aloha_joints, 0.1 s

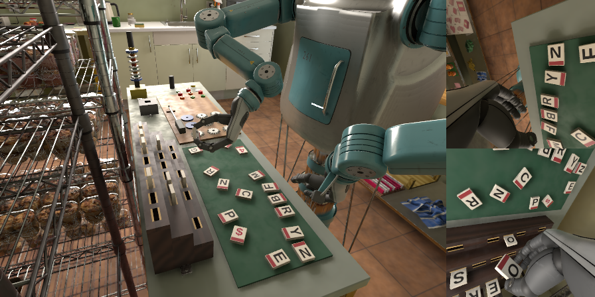R joints 83 6 -111 112 18 -89 -10, 455 4 182, 89 -38 -25, 12 73 -67, 28, tips 16 25 125, 21 68 125, 4 68 125. L joints 86 76 -122 130 -80 46 -8, 257 198 115, 24 -82 -53, 73 -21 65, 36, tips 15 -21 124, 22 -73 125, 4 -72 125. Torso joints 352. Base. Camera 597 563 501, -30 -79 -53, -94 33 3
[1.497, 1.320, -2.127, 2.263, -1.401, 0.796, -0.140, 0.38, 0.015, -0.021, 0.124, 0.022, -0.073, 0.125, 0.004, -0.072, 0.125, 1.447, 0.109, -1.946, 1.961, 0.310, -1.559, -0.171, 0.29, 0.016, 0.025, 0.125, 0.021, 0.068, 0.125, 0.004, 0.068, 0.125, 0.352, 0.000, 0.000, 0.000]

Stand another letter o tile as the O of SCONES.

[1.538, 1.227, -2.150, 2.288, -1.560, 0.868, -0.009, 0.37, 0.015, -0.021, 0.124, 0.021, -0.072, 0.125, 0.004, -0.072, 0.125, 1.444, 0.106, -2.011, 1.933, 0.163, -1.508, -0.110, 0.14, 0.016, 0.030, 0.124, 0.021, 0.065, 0.125, 0.004, 0.066, 0.124, 0.351, 0.000, 0.000, 0.000]
